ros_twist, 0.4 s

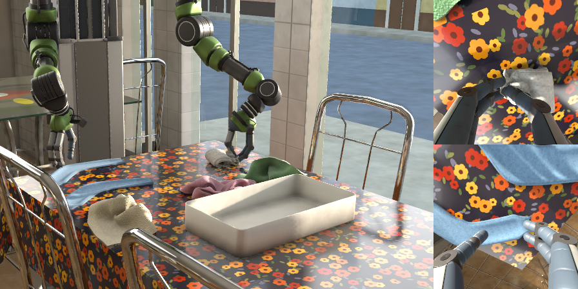R 291 -250 851, 3 0 -100, 67 -75 2, 59, tips 0 -39 145, 12 38 147, -12 38 147. L 420 291 806, -6 -14 -99, -36 -92 15, 0, tips 0 3 146, 12 -9 146, -12 -8 146. Base. Camera 2038 -905 1391, -79 55 -26, 56 83 2

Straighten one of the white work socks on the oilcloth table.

right_twist: {linear: {x: 0.000, y: 0.000, z: 0.000}, angular: {x: 0.00, y: 0.00, z: 0.00}}
right_gripper: {position: 0.059}
right_thumb: {thumb_x: 0.000, thumb_y: 0.000, thumb_z: 0.000}
right_index: {index_x: 0.000, index_y: 0.000, index_z: 0.000}
right_middle: {middle_x: 0.000, middle_y: 0.000, middle_z: 0.000}
left_twist: {linear: {x: 0.007, y: 0.020, z: 0.009}, angular: {x: 0.04, y: -0.02, z: -0.03}}
left_gripper: {position: 0.038}
left_thumb: {thumb_x: 0.000, thumb_y: 0.149, thumb_z: 0.048}
left_index: {index_x: 0.000, index_y: -0.111, index_z: 0.029}
left_middle: {middle_x: 0.000, middle_y: -0.120, middle_z: 0.029}
cmd_vel: {linear: {x: 0.000, y: 0.000}, angular: {z: 0.000}}
